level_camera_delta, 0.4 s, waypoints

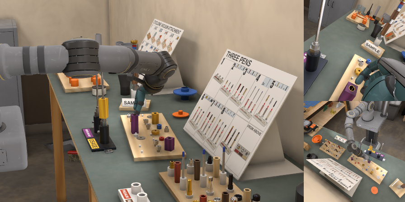R -56 469 1503, -35 94 -3, -8 0 100, 20, tips 14 16 91, 14 62 92, 5 36 62. Base. Camera 1339, 0 28 96, 100 1 0

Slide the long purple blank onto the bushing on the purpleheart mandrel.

R496523523500501499501t500500500i500500500m500500500 B500500500
